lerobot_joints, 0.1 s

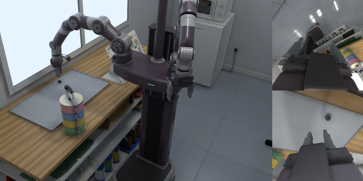R joints 83 56 23 63 1 38 -21, 123 -669 117, 1 1 -100, -89 -46 -2, 39. L joints 25 -18 24 125 0 49 20, 269 282 388, 1 0 -100, 71 -71 1, 94. Torso joints 882. Base. Camera 1352 652 1174, -72 -41 -56, -51 86 4
{"right_j1.pos": 82.9, "right_j2.pos": 56.3, "right_j3.pos": 23.5, "right_j4.pos": 63.2, "right_j5.pos": 1.5, "right_j6.pos": 37.5, "right_j7.pos": -21.2, "right_grip.pos": 42, "left_j1.pos": 24.7, "left_j2.pos": -18.1, "left_j3.pos": 23.6, "left_j4.pos": 125.2, "left_j5.pos": 0.4, "left_j6.pos": 49.1, "left_j7.pos": 19.9, "left_grip.pos": 100, "t1.pos": 881.7, "forward.pos": 0.0, "left.pos": 0.0, "turn_left.pos": 0.0}

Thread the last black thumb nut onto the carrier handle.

{"right_j1.pos": 85.6, "right_j2.pos": 64.8, "right_j3.pos": 19.3, "right_j4.pos": 54.7, "right_j5.pos": 0.6, "right_j6.pos": 41.4, "right_j7.pos": -31.7, "right_grip.pos": 42, "left_j1.pos": 24.7, "left_j2.pos": -18.1, "left_j3.pos": 23.6, "left_j4.pos": 125.2, "left_j5.pos": 0.2, "left_j6.pos": 49.1, "left_j7.pos": 20.0, "left_grip.pos": 100, "t1.pos": 881.7, "forward.pos": 0.0, "left.pos": 0.0, "turn_left.pos": 0.0}
